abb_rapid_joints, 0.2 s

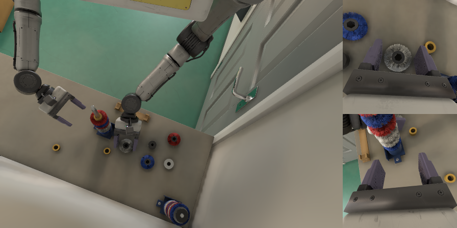R joints -34 24 -1 107 82 -54 90, 230 -221 112, 33 77 -55, 92 -40 0, 67. L joints -18 -7 -36 76 96 35 86, 302 -33 28, 84 -4 -54, -4 -100 0, 63. Torso joints 562. Base. Camera 459 55 841, -36 9 -93, -9 99 13
T_ROB_R: MoveAbsJ [-33.9,24.0,-1.2,106.9,82.2,-53.8,90.2], vmax, fine, tool0;
T_ROB_R: g_MoveTo 66.8;
T_ROB_L: MoveAbsJ [-18.1,-7.2,-36.5,75.6,95.6,35.0,85.9], vmax, fine, tool0;
T_ROB_L: g_MoveTo 63.3;
Set_torso [562.3];
Set_base [0.0,0.0,0.0];

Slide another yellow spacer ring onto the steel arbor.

T_ROB_L: MoveAbsJ [-17.9,-7.4,-36.4,74.8,95.6,35.1,85.9], vmax, fine, tool0;
T_ROB_L: g_MoveTo 60.3;
Set_base [0.1,0.0,0.0];
